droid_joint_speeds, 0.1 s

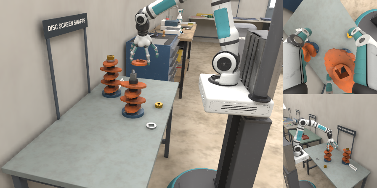R joints 20 9 110 -21 56 -89, 500 -237 332, 0 -32 -95, 16 94 -31, 151, tips 0 -83 147, 79 -26 146, 53 65 146, -52 66 146, -79 -26 147. Torso joints 687. Base. Camera 332 1154 703, 11 -91 -41, -99 -13 2

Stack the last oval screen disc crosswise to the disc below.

[-0.58, 0.12, -0.16, -0.22, 0.33, 0.44, 0.14, 0.000, 0.000, 0.000, 0.000, 0.000, 0.000, 0.000, 0.000, 0.000, 0.015, 0.004, 0.008, 0.000, 0.000, 0.000, 0.000, 0.000, 0.000, 0.00]
